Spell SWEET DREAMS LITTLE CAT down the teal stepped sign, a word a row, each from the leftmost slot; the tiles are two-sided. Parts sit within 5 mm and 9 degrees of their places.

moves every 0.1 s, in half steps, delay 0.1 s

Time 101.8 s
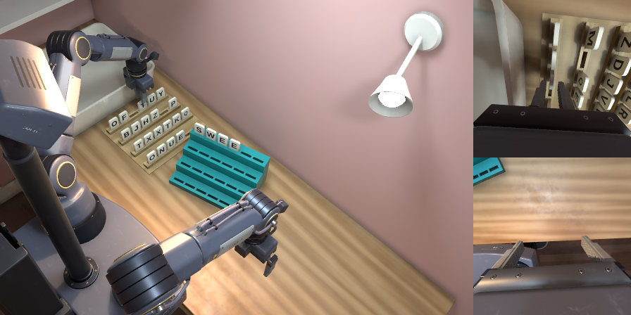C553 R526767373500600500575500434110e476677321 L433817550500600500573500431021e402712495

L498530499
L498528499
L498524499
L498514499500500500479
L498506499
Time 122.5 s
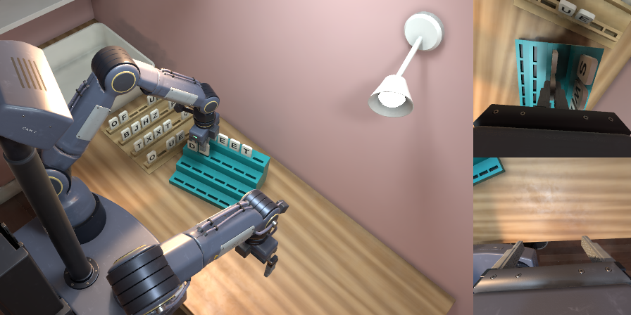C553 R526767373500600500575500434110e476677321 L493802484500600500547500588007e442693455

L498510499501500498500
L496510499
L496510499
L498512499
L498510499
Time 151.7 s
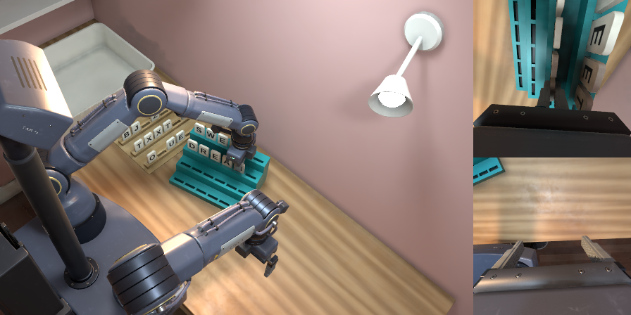C553 R526767372500600500575500434110e476677321 L522806469500600500547500588007e458706451

hold
hold
hold
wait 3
L496482499
L494462500
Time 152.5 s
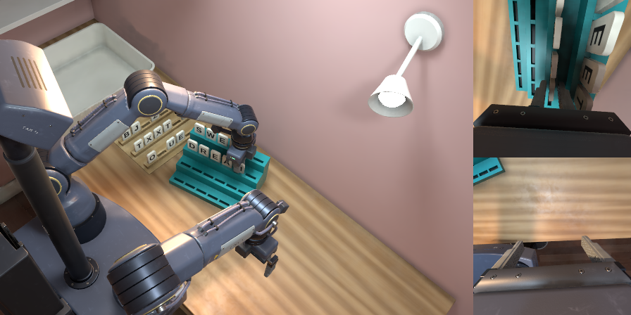C553 R526767373500600500575500434110e476677321 L522806469500600500547500588021e458706451

L484438505
L466428514500502500500
L432440532500512500500
L398460546500528500500
L379480554500550500500
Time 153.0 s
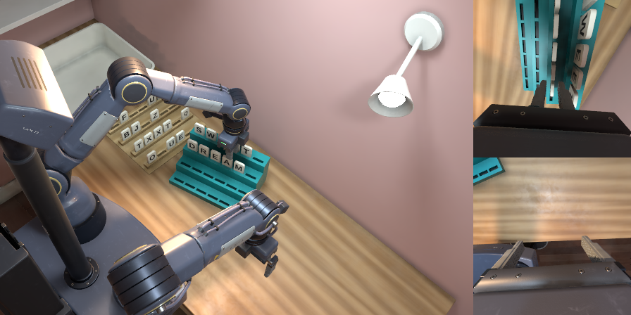C553 R526767372500600500575500434110e476677321 L510792475500600500555500584021e445694453

L379488554500568500500
L376498556499578502500e405472553
L376504556499584502500
L376514556500584500500
L381520553500582500500
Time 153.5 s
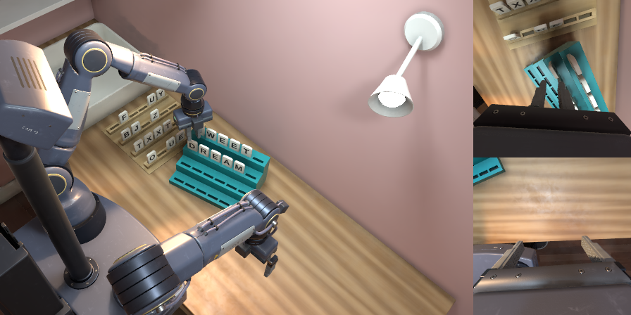C553 R526767373500600500575500434110e476677321 L479792489500600500595500531021e421686464

L379528554500584500500
L382532551500582500500
L381540553502582501500
L386546551502578501500
L386554551499572502500
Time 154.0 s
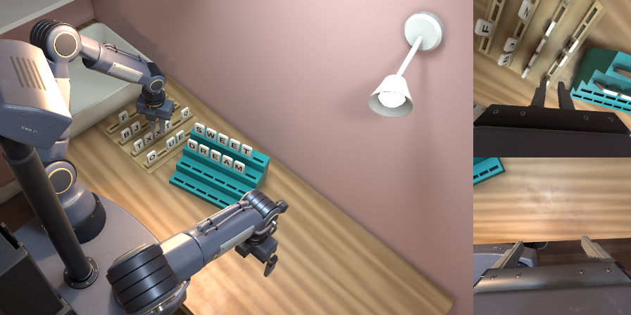C553 R526767373500600500575500434110e476677321 L449801502501600500592499461021e402687472

L387558549499564502500
L399556544500544500500
L411552540502528501500
L436538527
L461524516
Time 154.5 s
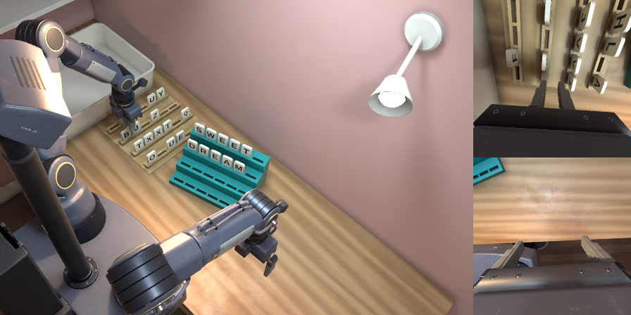C553 R526767373500600500575500434110e476677321 L424816513500600500573500431021e392693480

L483510507
L493502502500500500500
hold
hold
hold
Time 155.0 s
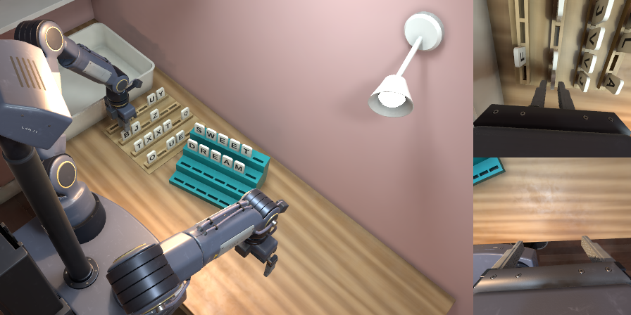C553 R526767373500600500575500434110e476677321 L422816514500600500573500431021e391694481

hold
L501498496
hold
hold
L499500497
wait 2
L500512500
L500526500
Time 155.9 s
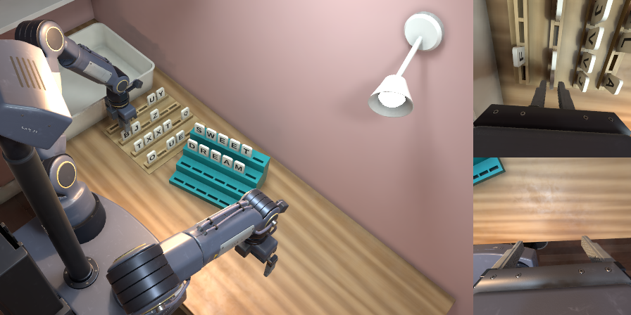C553 R526767373500600500575500434110e476677321 L423817514500600500573500431021e391695481

L498536499
L498536499
L499528497
L499518497500500500479
L499508497
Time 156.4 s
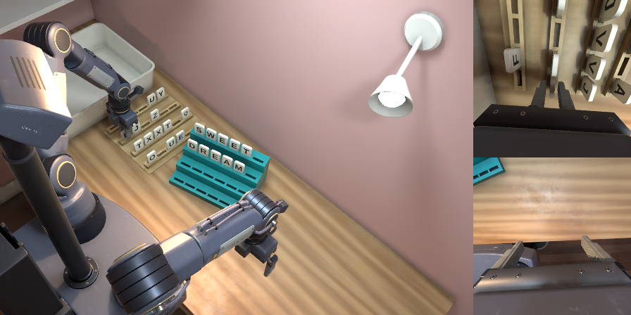C553 R526767373500600500575500434110e476677321 L423825514500600500573500431021e394699486

hold
hold
hold
hold
L499496497
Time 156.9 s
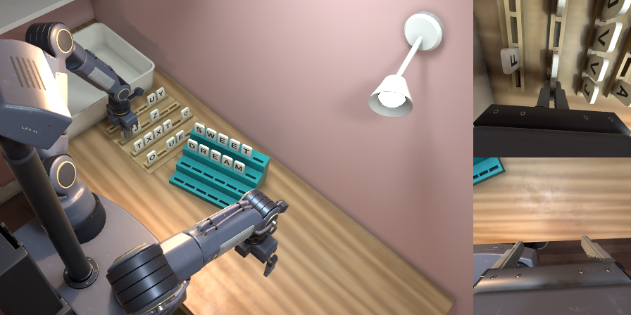C553 R526767373500600500575500434110e476677321 L423826514500600500573500431007e394700486

L499480497
L501462496
L512436489
L527422477500498500500e485456455
L555426455500490500500e503458454
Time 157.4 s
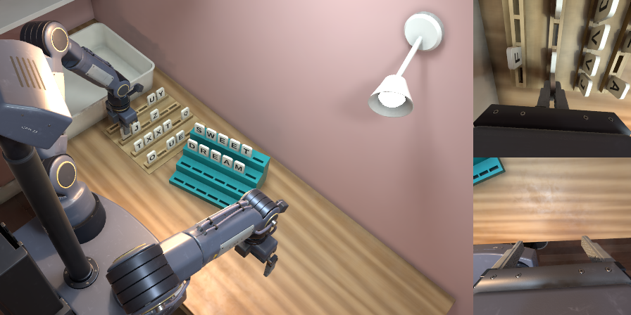C553 R526767373500600500575500434110e476677321 L424817513500600500573500431007e392693480

L582438432500480500500
L599450423500464500500
L603454425500446500500
L607456424498434499500
L609458427498428499500
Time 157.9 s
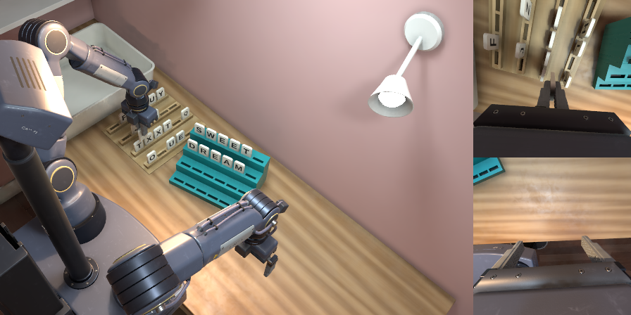C553 R526767373500600500575500434110e476677321 L447802496500600500590500457007e403685469

L611462434500426500500
L614464437501424498500
L617468440501424498500
L615472446501424498500
L621474447500424500500e583516466
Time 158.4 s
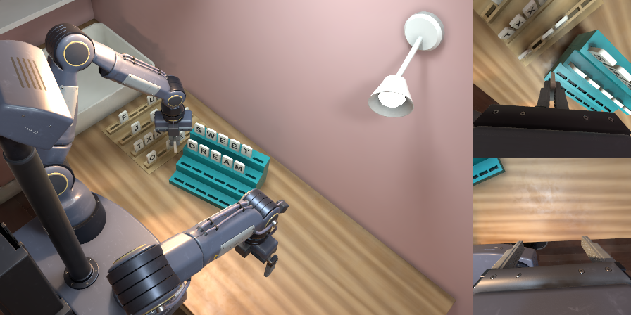C553 R526767373500600500575500434110e476677321 L476793480500600500598500521007e422684460

L622476450500424500500e585522467
L622480456499424497500e587528461
L628482458501424498500e592536457
L628486465501434498500e594548459
L626490468501448498500
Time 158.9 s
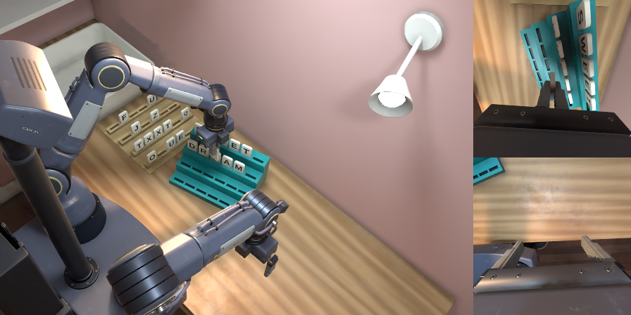C553 R526767373500600500575500434110e476677321 L509788468499600500564501577007e445693450

L612500474501468498500
L590516482501484498500
L556544491
L524566497
L506564500
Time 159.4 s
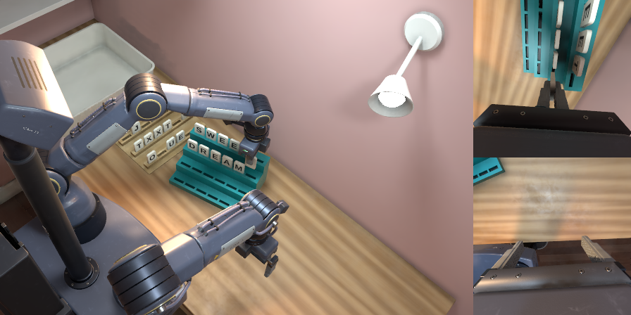C553 R526767372500600500575500434110e476677321 L532793464499600500547500589007e461708446

L500544500
L497522501
hold
hold
hold
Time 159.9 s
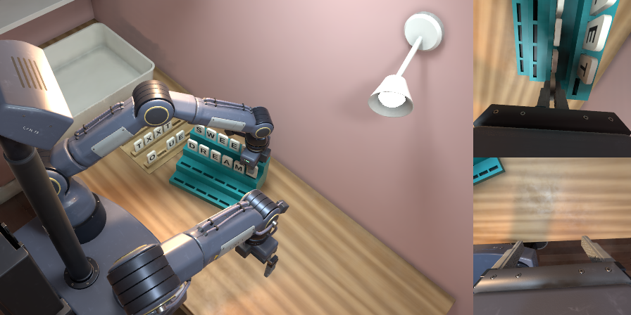C553 R526767372500600500575500434110e476677321 L532802464500600500547500588007e463711447

hold
hold
L496498501
hold
L496498501
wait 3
L498502499
L498506499
L498510499
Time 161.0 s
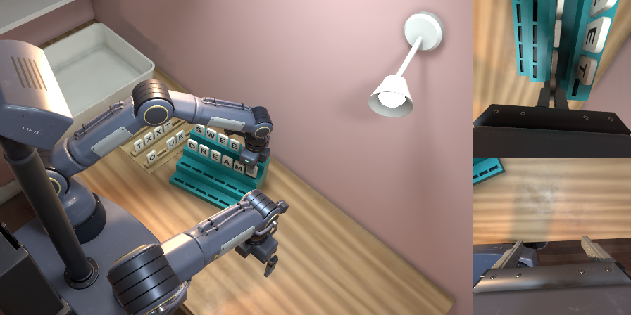C553 R526767372500600500575500434110e476677321 L532802464500600500547500588007e463711447

L497510501
L496510501
L496510501
L498512499
L498510499
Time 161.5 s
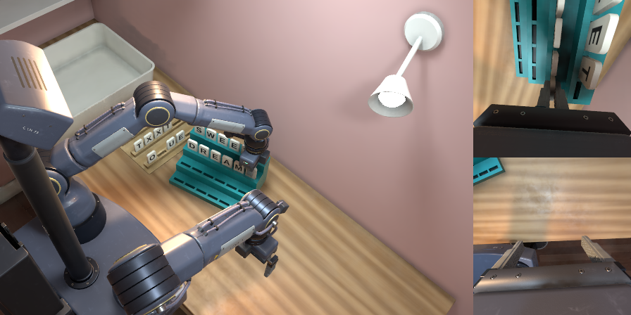C553 R526767372500600500575500434110e476677321 L532805464500600500547500588007e464712447

L498506499
L498502499500500500514
hold
hold
hold
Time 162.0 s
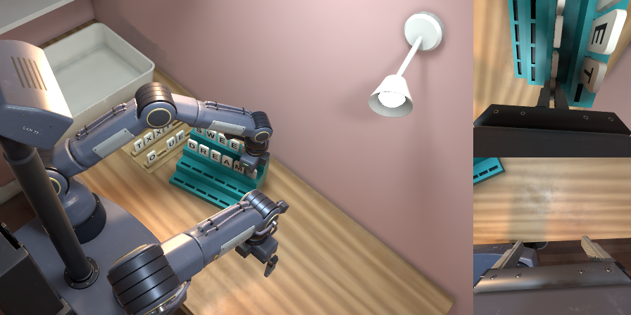C553 R526767372500600500575500434110e476677321 L532807464500600500547500588007e464713447

hold
hold
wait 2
L496484501
L493466502
L482442509
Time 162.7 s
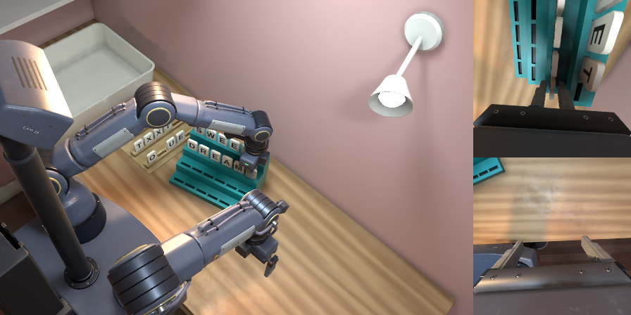C553 R526767373500600500575500434110e476677321 L532804464500600500547500588021e463711447

L464430520500504500500
L437432538500524500500
L413446553500546500500
L402460560500568500500
L405470557500582500500e418460557
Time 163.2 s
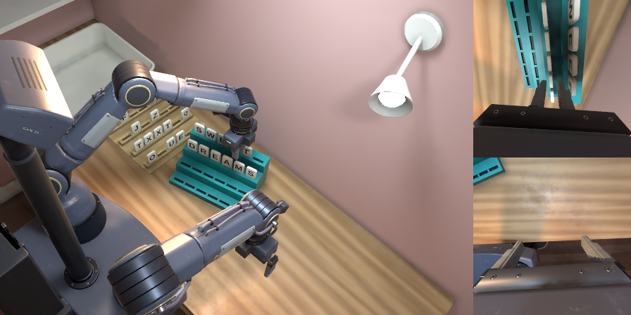C553 R526767373500600500575500434110e476677321 L516789474500600500570499571021e448696453

L408482556499590502500
L405490559499594502500
L405500557499594502500
L406508555500594500500
L406518555500594500500
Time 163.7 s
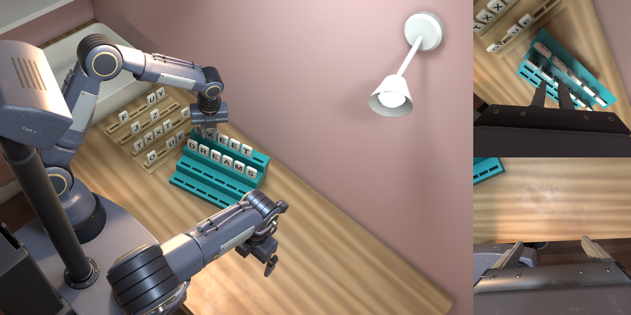C553 R526767373500600500575500434110e476677321 L492788488500600500600500497021e427690466

L408526556500590500500
L407536558500584500500
L406546555500576500500
L414560549500552500500
L432570541502526501500
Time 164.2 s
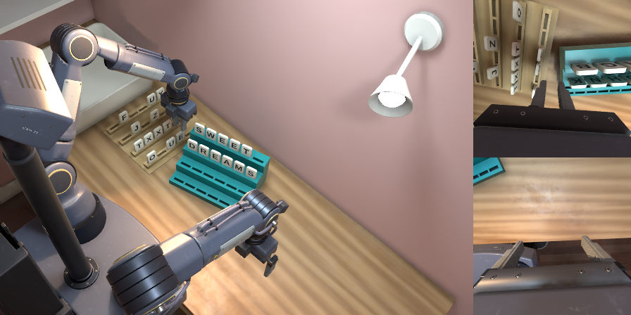C553 R526767373500600500575500434110e476677321 L469798502501600500576499435021e412692476

L458580526502510501500
L480582510
L493562502
L498540499500500500500
L498516499
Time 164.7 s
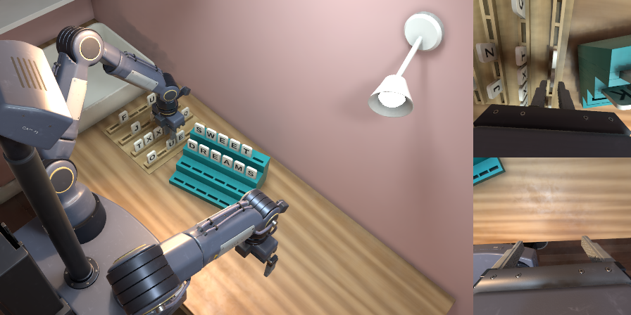C553 R526767373500600500575500434110e476677321 L463816506500600500573500431021e415699483

hold
hold
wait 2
L501500498
hold
L501500498
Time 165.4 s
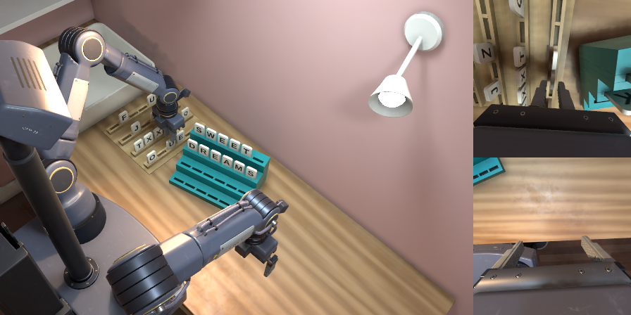C553 R526767373500600500575500434110e476677321 L463817506500600500573500431021e415700483

hold
L500498500
hold
hold
L499506497
L499514497
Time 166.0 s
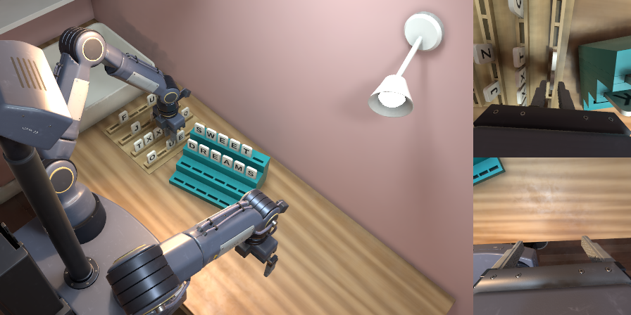C553 R526767373500600500575500434110e476677321 L463817506500600500573500431021e416700483

L498518499
L498518499
L498514499
L499510497500500500479
hold
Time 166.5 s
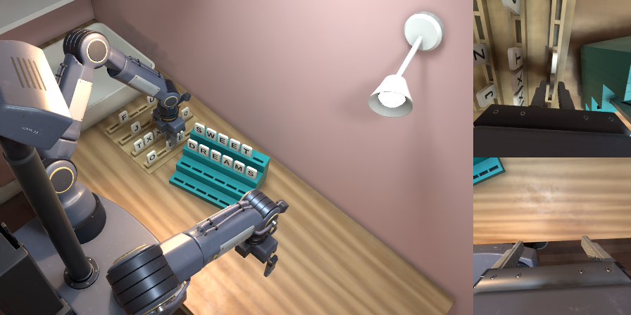C553 R526767373500600500575500434110e476677321 L463821506500600500573500431021e417703484

L498500499
hold
hold
hold
L499496497
L499482497
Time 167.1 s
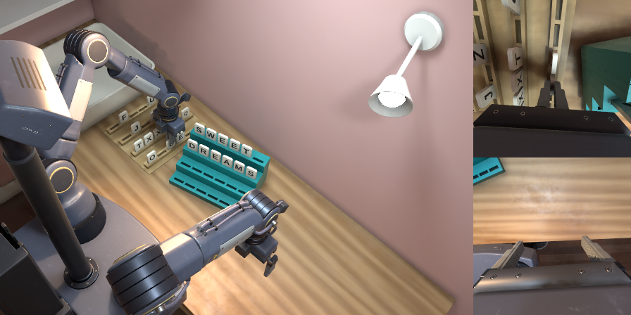C553 R526767373500600500575500434110e476677321 L463821506500600500573500431006e417703484

L497466495e484484492
L495444484500496500500e473466480
L490432467500486500500e471454467
L489438450500456500500
L490454442500426500500
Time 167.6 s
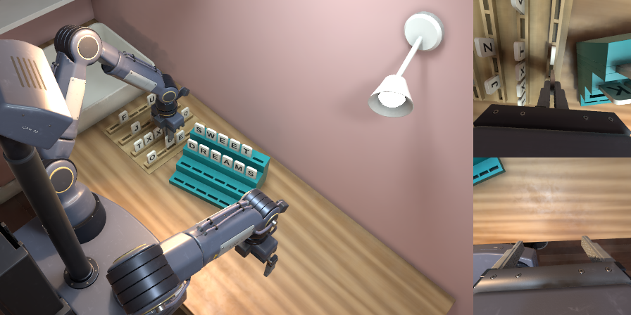C553 R526767373500600500575500434110e476677321 L462810501500600500578500437006e412693478

L498468442499404502500
L506476445499392502500
L515484450500388500500
L521490456501386498500
L530496460501386498500
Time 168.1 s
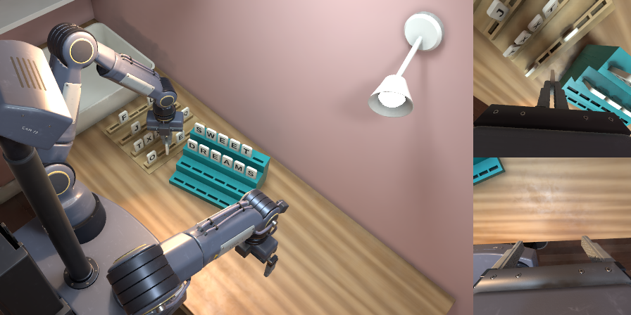C553 R526767373500600500575500434110e476677321 L464803488500600500598500521006e418685464

L537504466498392499500
L548510470500404500500
L550514477500424500500e554512476
L544514481500452500500
L531510489501478498500
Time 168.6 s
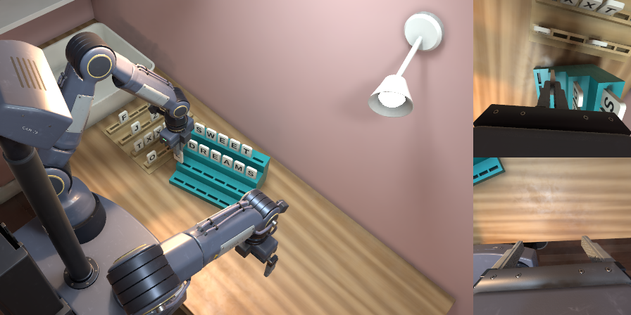C553 R526767373500600500575500434110e476677321 L475805480499600500551500586006e431687457

L516504495
L505500497
hold
hold
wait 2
L496498501
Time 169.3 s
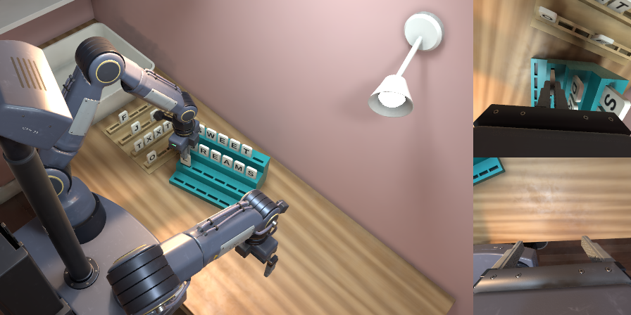C553 R526767373500600500575500434110e476677321 L478806479500600500547500588006e433687457

hold
hold
L498500499
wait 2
L498502499
L498506499
L498510499
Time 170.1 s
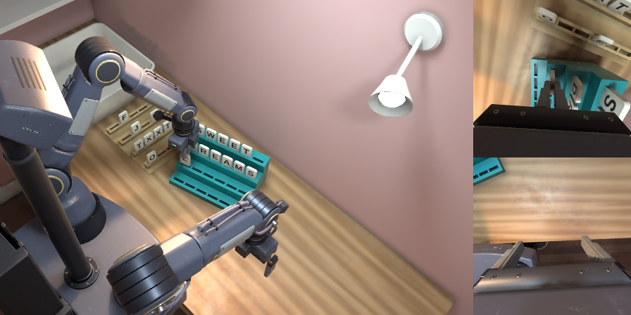C553 R526767373500600500575500434110e476677321 L478807479500600500547500588006e433688457

L498512499
L498512499
L498510499
L498510499
L498510499
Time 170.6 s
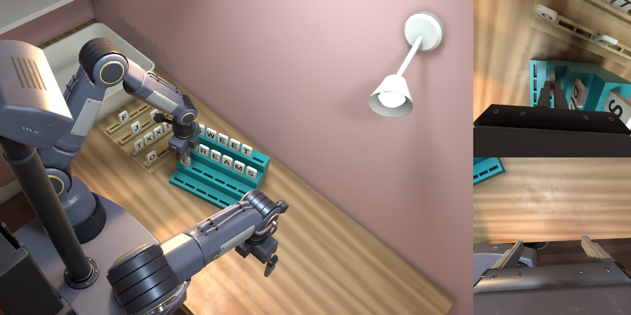C553 R526767373500600500575500434110e476677321 L478810479500600500547500588006e435689458

L498508499
L498504499500498500514
hold
hold
hold
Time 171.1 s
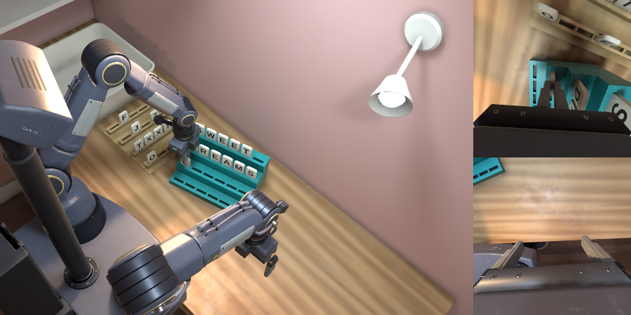C553 R526767373500600500575500434110e476677321 L478811479500600500546500589006e436690458

hold
hold
hold
hold
L495482503
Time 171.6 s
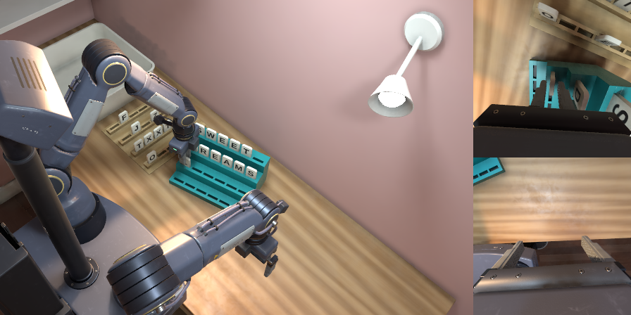C553 R526767373500600500575500434110e476677321 L478811479500600500546500589020e436690458

L489468507
L468464521500504500500
L445474539500510500500
L422492565498528499500
L408506581498548499500
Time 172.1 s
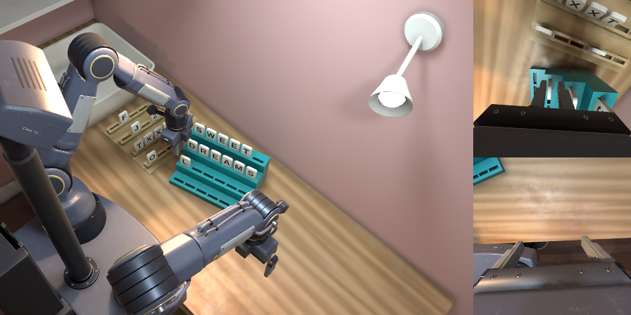C553 R526767372500600500575500434110e476677321 L468805487500600500554500584020e426686461

L410514592500566500500
L417516597502580501500
L430516601502590501500
L440516604500592500500
L454516607500590500500e451548566
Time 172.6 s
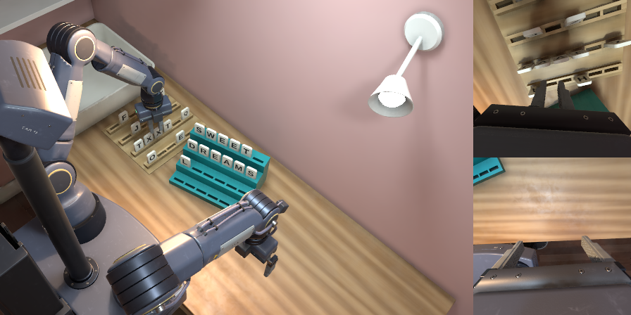C553 R526767373500600500575500434110e476677321 L449810512500600500595500530020e410692477

L464516614500590500500
L477514619500592500500
L487514620502590501500
L499516624503586499500
L510516623501574498500
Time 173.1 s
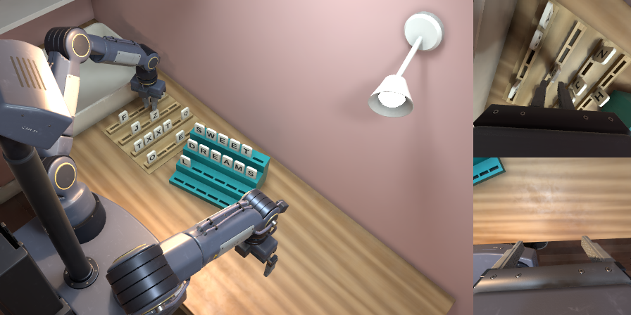C553 R526767373500600500575500434110e476677321 L443814543500600499589500454020e403710493

L518514616500554500500
L523510601502534501500
L521506570
L514502540503504499500
L509498518
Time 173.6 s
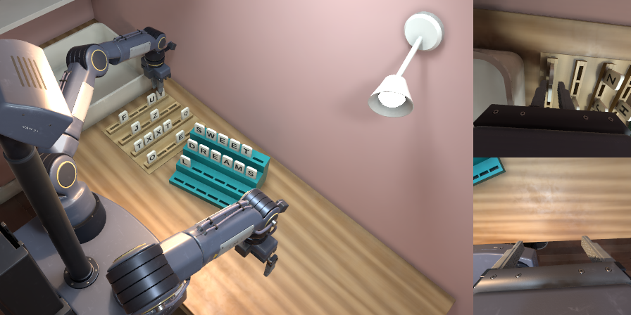C553 R526767373500600500575500434110e476677321 L447817565500600499573499431020e410731501

hold
hold
hold
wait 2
L501498498
hold
